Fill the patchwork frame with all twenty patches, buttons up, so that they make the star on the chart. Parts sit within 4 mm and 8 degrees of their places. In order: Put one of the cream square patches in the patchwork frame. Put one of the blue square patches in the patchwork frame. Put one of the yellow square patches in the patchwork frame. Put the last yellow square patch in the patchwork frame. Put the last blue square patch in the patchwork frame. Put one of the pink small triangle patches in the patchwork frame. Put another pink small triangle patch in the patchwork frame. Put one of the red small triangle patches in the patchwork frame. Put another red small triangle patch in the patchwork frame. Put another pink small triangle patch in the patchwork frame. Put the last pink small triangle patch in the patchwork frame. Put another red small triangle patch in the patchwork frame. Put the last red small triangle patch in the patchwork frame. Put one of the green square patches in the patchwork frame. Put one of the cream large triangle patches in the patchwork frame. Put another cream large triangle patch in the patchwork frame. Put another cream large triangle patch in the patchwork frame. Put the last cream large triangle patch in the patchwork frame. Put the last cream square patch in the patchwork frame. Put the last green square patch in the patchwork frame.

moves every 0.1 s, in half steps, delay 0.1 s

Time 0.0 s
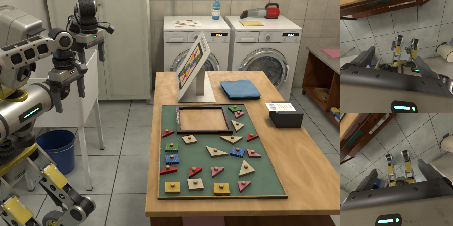C528 R418621493500600500462500408110e363582450 L426609552500600500462500408110e401583613

hold
R500496500 L500496500
R500488500e500488500 L500488500e500488500
R500476500e500474500 L500476500e500474500
R500464500e500462500 L500464500e500462500
R500454500e501458502 L500454500e499458498
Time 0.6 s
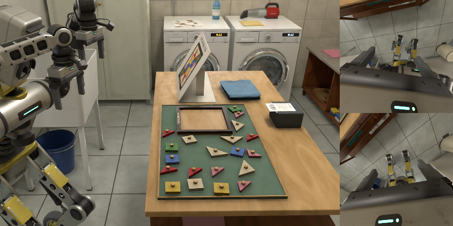C528 R418618493500600500462500408110e363579450 L426605552500600500462500408110e401581613

R500446500e501456502 L500448500e500454496
R500450500e501456502 L500450500e501454497
R500456500e500456500 L500454500e500456500
R500458500e500456500 L500458500e500458500
R500458500e500458500 L500458500e500458500
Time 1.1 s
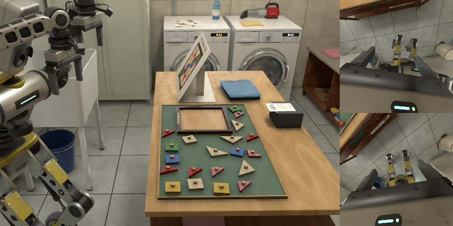C528 R418605493500600500462500408110e363568450 L426592552500600500462500408110e401569613

R500458500e500458500 L500458500e500458500
R500458500e500458500 L500458500e500458500
R500458500e500458500 L500458500e500458500
R500460500e500458500 L500460500e500458500
R500460500e500458500 L500460500e501458502
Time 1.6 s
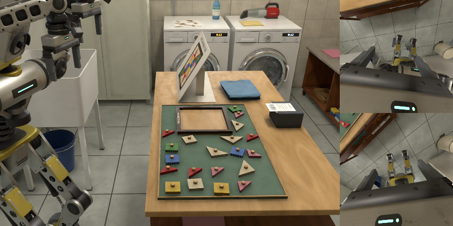C528 R418593493500600500462500408110e363557450 L426581552500600500462500408110e401558613

R500458500e500458500 L500458500e500458500
R500460500e500458500 L500460500e500458500
R500458500e500458500 L500458500e500458500
R500462500e499458498 L500462500e501458502
R500470500e500460496 L500470500e501462506
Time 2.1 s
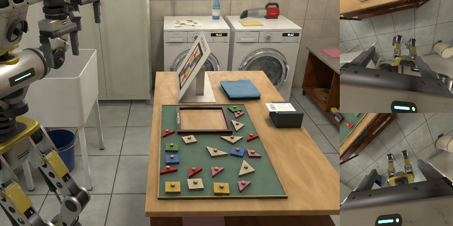C528 R418582493500600500462500408110e363545450 L426570552500600500462500408110e401546613

R500484500e500474496 L500484500e500476504
hold
hold
hold
hold
hold
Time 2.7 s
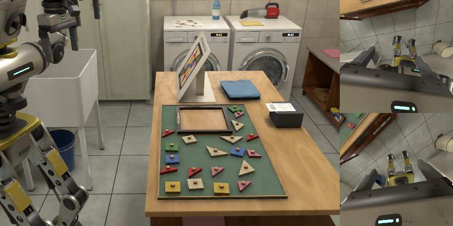C528 R418579493500600500462500408110e363540450 L426567552500600500462500408110e401541613

B505500498
B516500493
B529500488
B541499483
B550499479
R501500497 B558499475
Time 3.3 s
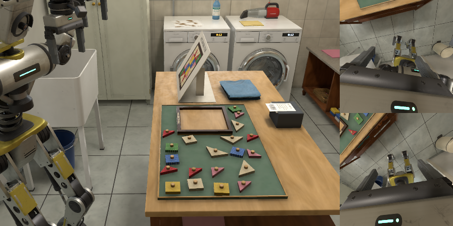C528 R427579487500600500459500409110e370540445 L437567546500600500459500409110e414541607

B563499473
B565498472
B565498472
B563498473
B558499475
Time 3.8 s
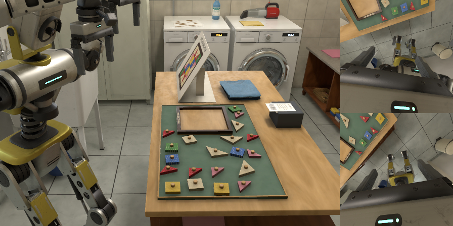C528 R452579464500600500450500413110e391540428 L468567522500600500450500413110e451541586

B550499479
B541499483
B530499487
B518500492
hold
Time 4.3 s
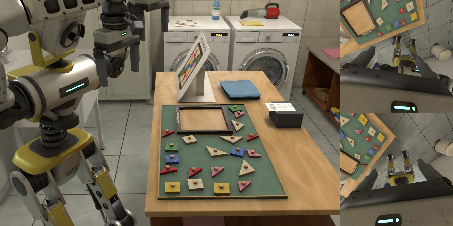C528 R470579445500600500444500417110e406540414 L489567502500600500444500417110e477541567

R497498504
hold
hold
hold
hold
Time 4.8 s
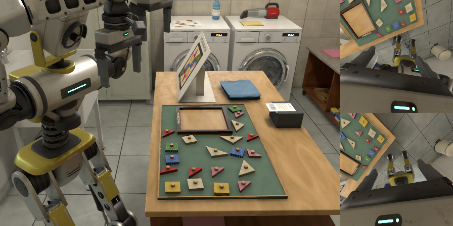C528 R470579445500600500443500418110e407540414 L490567501500600500443500418110e479541566

hold
hold
L504500503500498500500
L508502507499496498500
L517504514498492497500
L525506520498486497500e494506517
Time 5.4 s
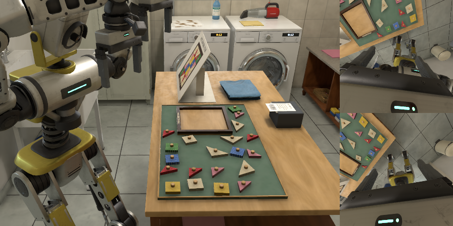C528 R470579445500600500443500418110e407540414 L491567501500600500444500417110e479541566

L533510527498482497500e489506522
L540512535497480495500e489510529
L544516542496478493500e492514534
L549520551496474493500e489518538
L553524558497472495500e488522541
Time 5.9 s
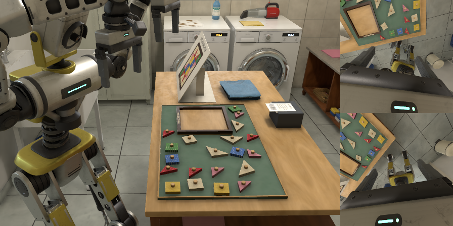C528 R470579445500600500443500418110e407540414 L500570509505600497459500409110e477544573

L556530563497470495500e489526543
L557538569495468496500e491532546
L555546574496468497500e491536549
L552556576496470497500e492540548
L548564574497472499500e494546547
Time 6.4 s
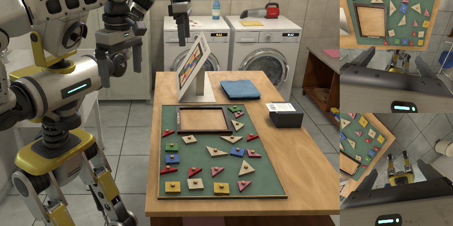C528 R470579445500600500443500418110e407540414 L515579526509599496486497401110e475552585

L543574570498474501500e497550543
L539582565499476503500e499552539
L532590558500478504500e503556537
L526596550500482504500e505558534
L520602537499488507500e508560530
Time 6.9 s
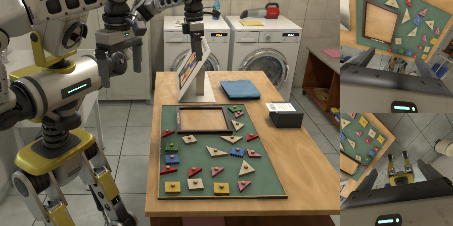C528 R470579445500600500443500418110e407540414 L527600544508600495509495401110e475566597

L515604526499492507500e513560523
L510604513501494506500e516560516
L503600501503498505500e520560512
L500598491503502505500e523558508
L496592481503506505500e524552502
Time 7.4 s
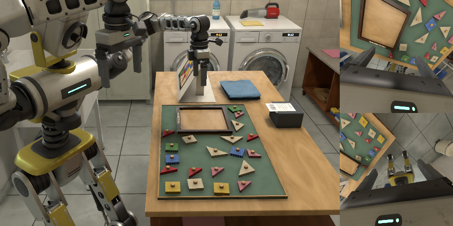C528 R470579445500600500443500418110e407540414 L530627550503600496517496402110e478582603

L493586474502510503500e526548497
L490580469502512503500e527546494
L488570466501512502500e526542493
L485564465503512501500e525536491
L485554465502514499500e526528485
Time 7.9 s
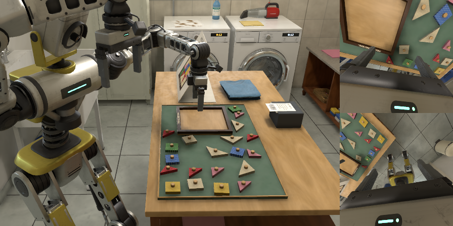C528 R470579445500600500443500418110e407540414 L528650543499600498508498400110e485595602

L485548465502514499500e523522487
L486542467500514500500e523520485
L486536471500512500500e520518487
L486528476502510499500
L489520481502510499500
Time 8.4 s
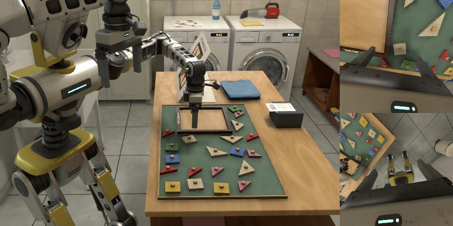C528 R470579445500600500443500418110e407540414 L524662534499600499496499400110e491601598

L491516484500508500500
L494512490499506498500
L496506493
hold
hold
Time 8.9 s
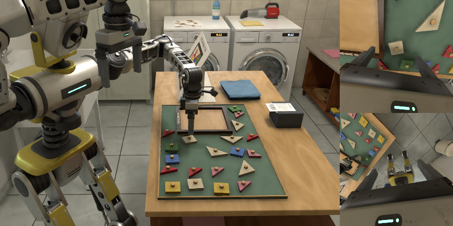C528 R470579445500600500443500418110e407540414 L522666530500600500490500401110e493604596

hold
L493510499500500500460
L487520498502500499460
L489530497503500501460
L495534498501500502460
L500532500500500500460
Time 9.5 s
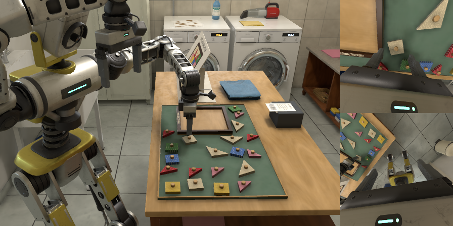C528 R470579445500600500443500418110e407540414 L520670530500600501490501401068e494605596

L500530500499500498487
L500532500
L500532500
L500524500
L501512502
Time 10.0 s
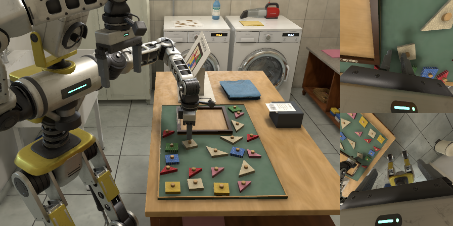C528 R470579445500600500443500418110e407540414 L520679530500600500490500401026e495607595

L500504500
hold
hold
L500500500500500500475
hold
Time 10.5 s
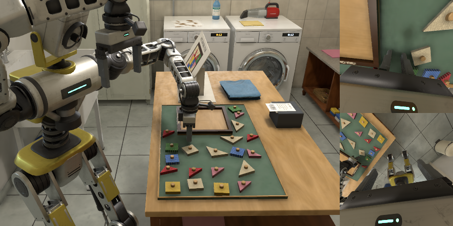C528 R470579445500600500443500418110e407540414 L520680530500600500490501401025e495607595

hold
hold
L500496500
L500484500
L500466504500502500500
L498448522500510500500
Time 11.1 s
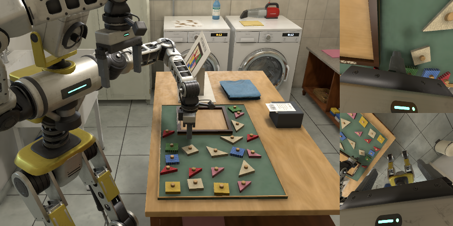C528 R470579445500600500443500418110e407540414 L520679530500600500490501401000e495607595

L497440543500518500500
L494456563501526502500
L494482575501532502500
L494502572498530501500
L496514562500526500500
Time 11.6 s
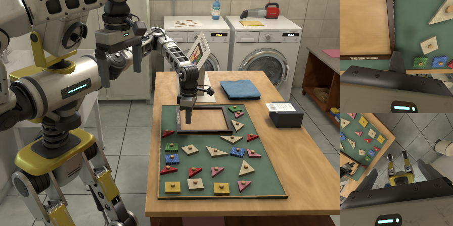C528 R470579445500600500443500418110e407540414 L519668542500600501472501404000e484595602

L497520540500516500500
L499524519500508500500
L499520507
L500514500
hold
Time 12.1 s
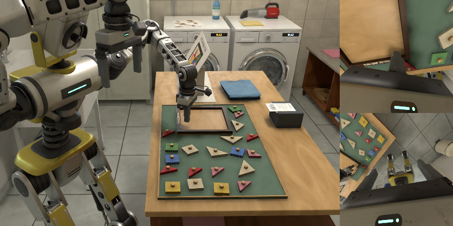C528 R470579445500600500443500418110e407540414 L519673552500600500459500409000e478590605

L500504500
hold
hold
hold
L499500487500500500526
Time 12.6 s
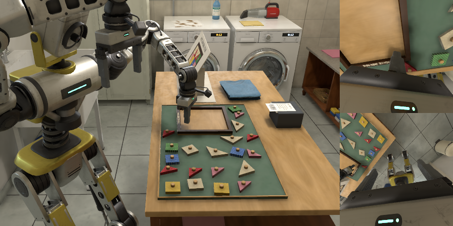C528 R470579445500600500443500418110e407540414 L519674552500600500459500409000e479590604

L501500469
L503500448
L505500431
L503500416500498500500
L504500408
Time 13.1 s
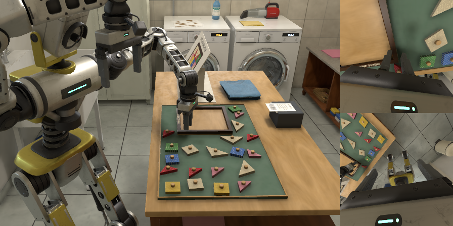C528 R470579445500600500443500418110e407540414 L519674539500600500459500409026e486596602

L505500406500498500500
L505500410
L503500423500498500500e551546444
L502502437e539534451
L502504458
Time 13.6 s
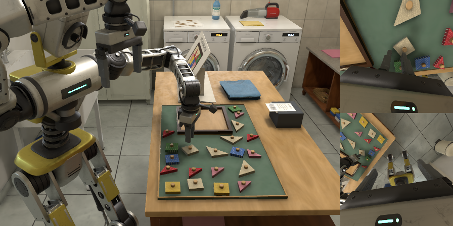C528 R470579445500600500443500418110e407540414 L520674517500600501461500408026e502613588

L501506477
L501506490
hold
L500502500
hold
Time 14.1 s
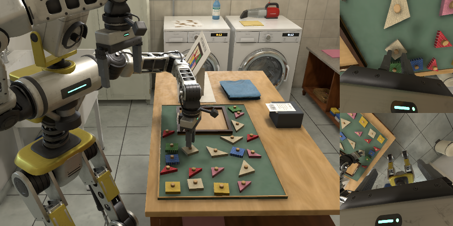C528 R470579445500600500443500418110e407540414 L520675512500600500461500408026e505617582

hold
L500518500
L498534501
L498528501
L500512500
L500504500
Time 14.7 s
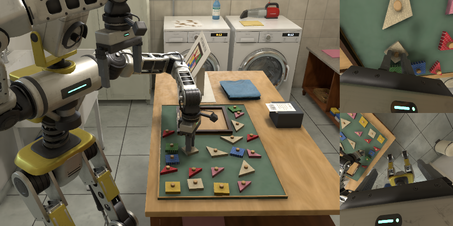C528 R470579445500600500443500418110e407540414 L520680512500600500461500408026e505618582

hold
hold
L500500500500500500474
hold
hold
hold
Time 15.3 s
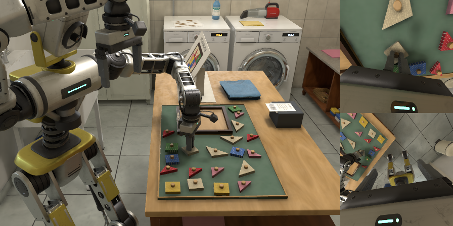C528 R470579445500600500443500418110e407540414 L520680512500600500461500408013e505618582

L500496500
L500482500
L500466504500496500500
L499452519500486500500
L500446532500476500500
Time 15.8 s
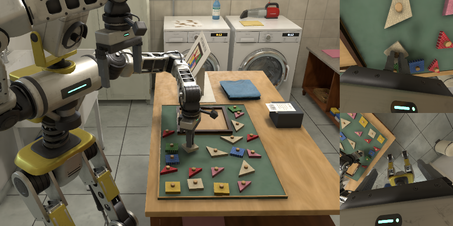C528 R470579445500600500443500418110e407540414 L520675513500600500463500407012e505617583

L498460542500468500500
L498476545500464500500
L497490548500462500500
L500496548501462502500
L500500548501462502500
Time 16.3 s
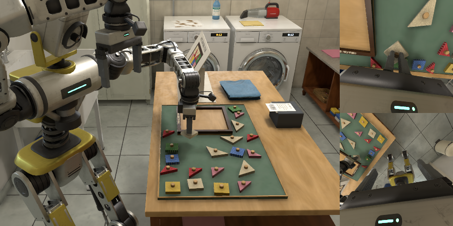C528 R470579445500600500443500418110e407540414 L519668525500600500494500400012e498608592

L498500549500462500500
L497500548500462500500
L497500548500462500500
L500500548500464500500
L498500549500464500500
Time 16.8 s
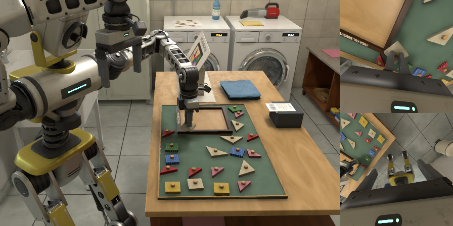C528 R470579445500600500443500418110e407540414 L519668537500600500529500404012e489599600

L497502548500462500500
L499504547502462499500e467478514
L498510542502468499500
L499514535500474500500
L499518523500482500500
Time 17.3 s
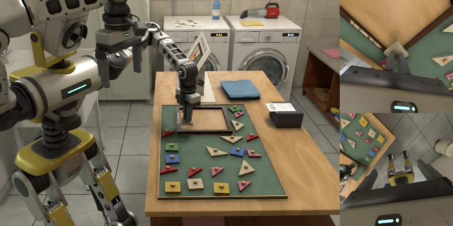C528 R470579445500600500443500418110e407540414 L519669549500600501557500418012e479592604

L501520513500490500500
L498518505500496500500
L500512500
L500508500
hold
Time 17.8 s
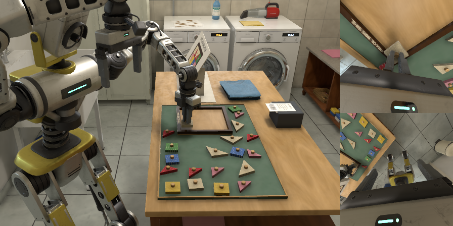C528 R470579445500600500443500418110e407540414 L519673552500600500563500422012e478590605

hold
hold
L499502498
L499506498
L500510500
L500510500
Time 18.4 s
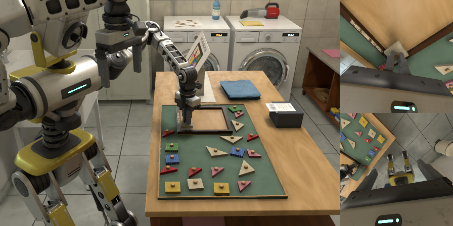C528 R470579445500600500443500418110e407540414 L519675552500600500563500422012e479591605

L500510500
L500510500
L500512500
L500512500
L500508500
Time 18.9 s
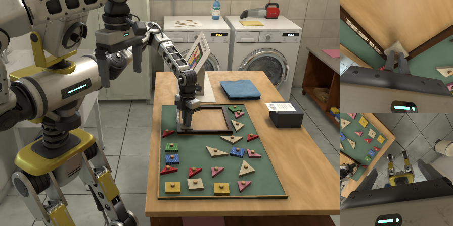C528 R470579445500600500443500418110e407540414 L519678552500600500563500422012e480591604

hold
hold
L500500500500500500513
hold
hold
hold
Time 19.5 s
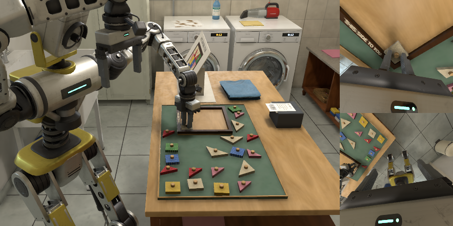C528 R470579445500600500443500418110e407540414 L519678552500600500563500422025e480592604

L500498500
L499484498
L497468490
L488462458
L480466427
L474480404500498500500
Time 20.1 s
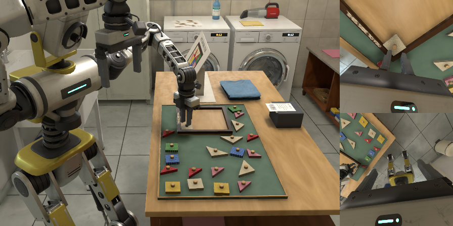C528 R470579445500600500443500418110e407540414 L517672546500600500563500422025e480592604

L471494395
L468502390
L470502389
L468500390500498500500e577580413
L470500393e570568404
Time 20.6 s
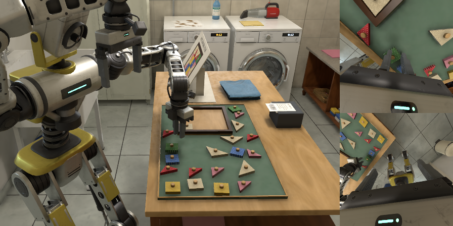C528 R470579445500600500443500418110e407540414 L509670518500600500564500423025e498610592

L474506404
L477512421
L485520449
L493522474
L498518492
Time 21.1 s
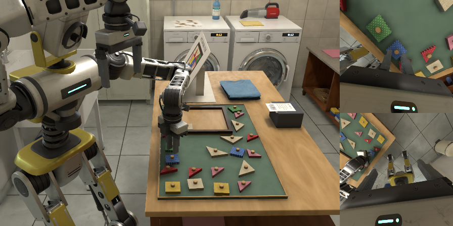C528 R470579444500600500443500418110e407540414 L503673498500600501564501423025e511624569

hold
L500502500
hold
hold
L498518501
L498532501
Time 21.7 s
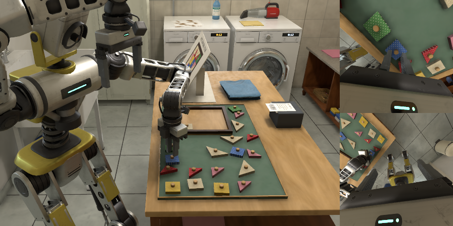C528 R470579445500600500443500418110e407540414 L502675497500600500564500423025e511626568

L500528500
L500512500
L500504500
hold
hold
L500500500500500500475
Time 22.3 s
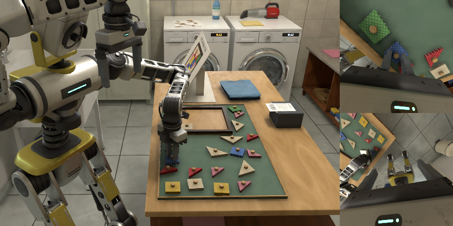C528 R470579445500600500443500418110e407540414 L502680497500600500564500423025e510627569

hold
hold
hold
L500496500
L500484500
L502466503
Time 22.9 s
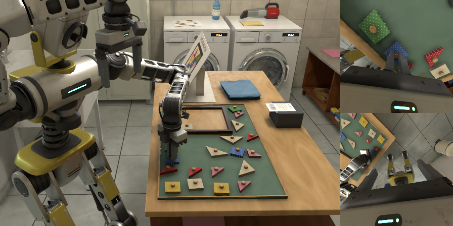C528 R470579445500600500443500418110e407540414 L502680497500600501564500423013e510627569

L508448523
L517442548
L526458575500502500500
L531480593500504500500
L534494602501504502500
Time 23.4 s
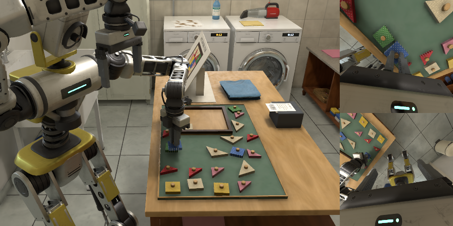C528 R470579445500600500443500418110e407540414 L506669507500600500564500423013e508619578

L535498604501504502500
L537498603
L537500603500502500500
L537500603500504500500
L537500603502504499500e434444534
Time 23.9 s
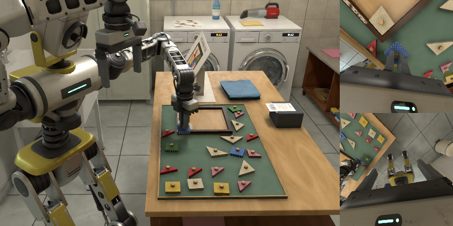C528 R470579445500600500443500418110e407540414 L516668534499600500562501421013e489600600

L535500604502504499500e439458527
L534500602
L536500601500504500500
L535502600
L531506588
